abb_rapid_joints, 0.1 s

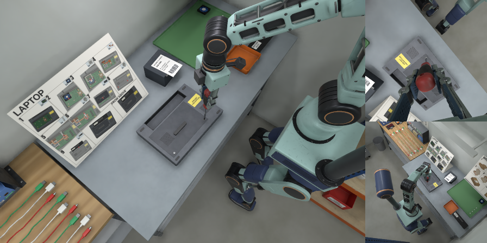R joints -21 6 7 116 -1 58 145, 373 178 196, 0 -1 -100, -89 45 0, 31. Torso joints 356. Base. Camera 179 574 884, 27 -36 -89, -79 -61 0
MoveAbsJ [-21.1,6.4,7.0,116.1,-1.2,57.9,145.4], vmax, fine, tool0;
g_MoveTo 31.3;
Set_torso [355.8];
Set_base [0.0,0.0,0.0];

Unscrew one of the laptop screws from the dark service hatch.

MoveAbsJ [-20.0,6.7,8.3,116.4,-1.4,57.2,127.8], vmax, fine, tool0;
g_MoveTo 0.5;
Set_base [-0.1,0.2,0.0];
